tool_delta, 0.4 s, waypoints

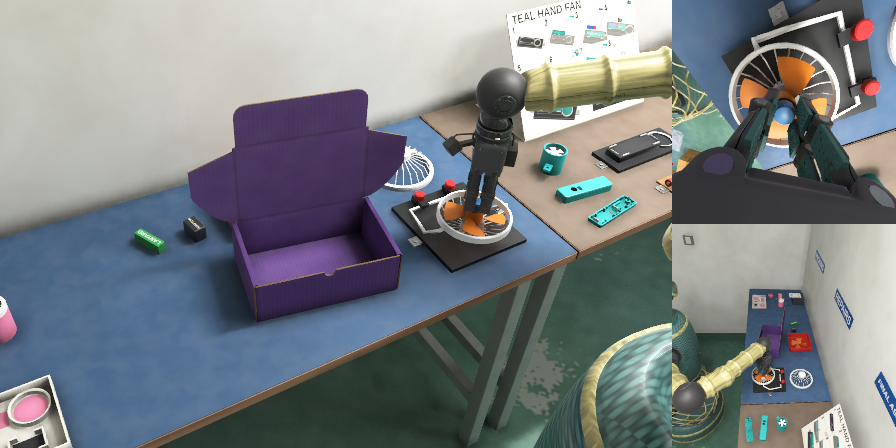R 306 803 993, 0 100 -1, 20 1 98, 23. Camera 905, 3 66 75, 100 -4 0

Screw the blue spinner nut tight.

R501500500499501598494
